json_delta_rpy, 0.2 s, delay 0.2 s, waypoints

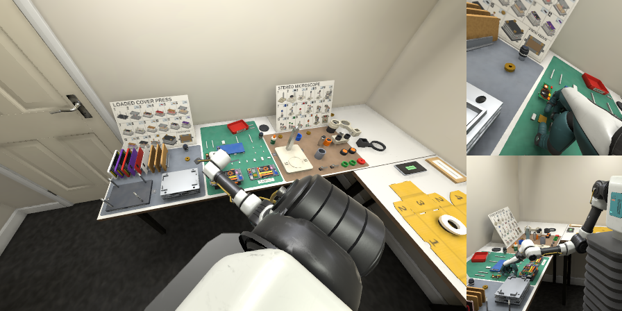R 503 -372 786, 11 9 -99, 82 -57 4, 11, tips 17 29 106, 17 65 108, 6 43 75, -10 40 66, -22 39 60. Base. Head -47 49. Camera 49 -61 1505, 45 -48 -76, -73 -69 1

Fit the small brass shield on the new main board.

{"arm": {"position": {"x": -0.2, "y": 0.0, "z": -4.9}, "rotation": {"roll": -0.1, "pitch": 0.2, "yaw": 0.3}, "thumb": {"thumb_x": -0.1, "thumb_y": -0.2, "thumb_z": 0.0}, "index": {"index_x": -0.5, "index_y": 0.0, "index_z": -0.1}, "middle": {"middle_x": 0.1, "middle_y": 0.1, "middle_z": -0.2}, "ring": {"ring_x": 0.0, "ring_y": 0.0, "ring_z": -0.9}, "little": {"little_x": 0.4, "little_y": 0.1, "little_z": -0.6}}, "base": {"forward": 0.1, "left": 0.1, "turn_left": 0.0}}
